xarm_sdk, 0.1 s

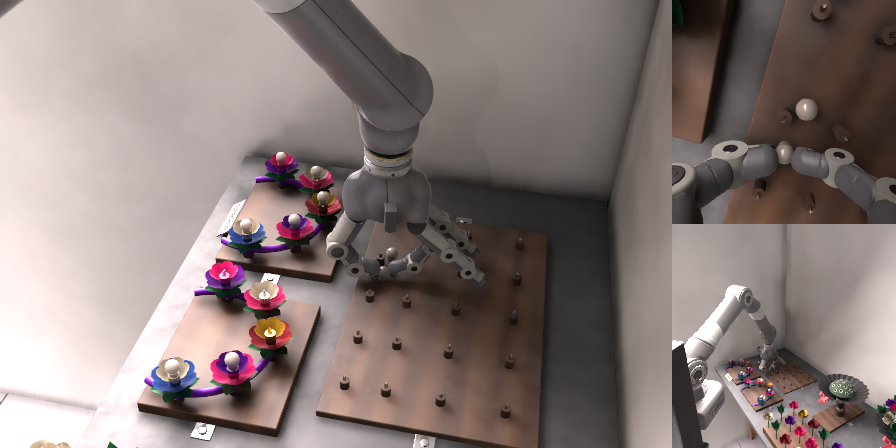R 639 -162 822, 0 0 -100, 86 -51 0, 9, tips 0 -17 158, 30 125 157, 0 16 161, -30 125 157. Base. Camera 125 -850 1565, 43 67 -61, 84 -54 0
arm.set_servo_cartesian([639.1, -161.6, 822.3, 180.0, 0.2, 59.3])
arm.set_gripper_position(52)
arm.move_thumb(0.0, -16.8, 158.5)
arm.move_index(30.3, 125.0, 156.7)
arm.move_middle(0.0, 15.8, 160.6)
arm.move_ring(-30.3, 125.0, 156.7)
base.move(0.0, 0.0, 0.0)

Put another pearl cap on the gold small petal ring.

arm.set_servo_cartesian([639.2, -161.6, 822.0, 180.0, 0.2, 59.3])
arm.set_gripper_position(0)
arm.move_thumb(0.0, -15.9, 156.9)
arm.move_index(30.3, 120.0, 161.2)
arm.move_middle(0.0, 11.4, 158.0)
arm.move_ring(-30.3, 119.5, 161.2)
